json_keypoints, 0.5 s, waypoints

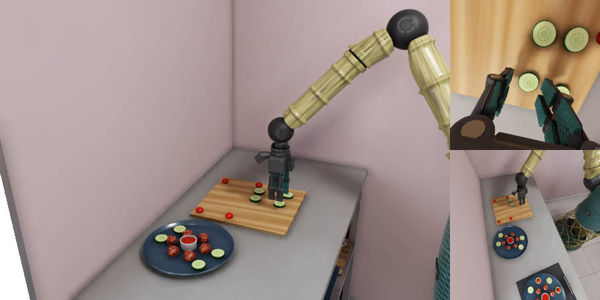R 681 -335 871, -1 1 -100, -10 -99 -1, 48. Base. Camera 384 1049 1659, 31 -86 -41, -94 -33 -1
{"arm": {"points": [682.2, -335.9, 991.3, 685.0, -301.4, 871.5, 677.9, -369.0, 871.1]}, "base": [0.0, 0.0, 0.000]}

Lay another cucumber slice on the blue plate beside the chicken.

{"arm": {"points": [679.2, -343.8, 989.2, 681.9, -310.2, 869.1, 674.8, -377.7, 869.3]}}
